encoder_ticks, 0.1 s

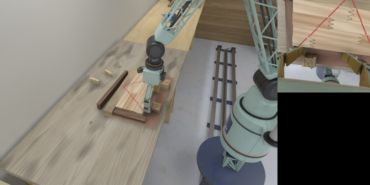R joints -17 26 124 0 30 17, 607 174 28, 0 0 -100, 0 -100 0, 168. Torso joints 10. Base. Camera 412 946 786, 25 -71 -66, -94 -34 0
1857,2347,3453,2046,2393,2243,168,10,0,0,2048

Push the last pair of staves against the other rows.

1856,2334,3455,2046,2404,2244,168,10,0,0,2048
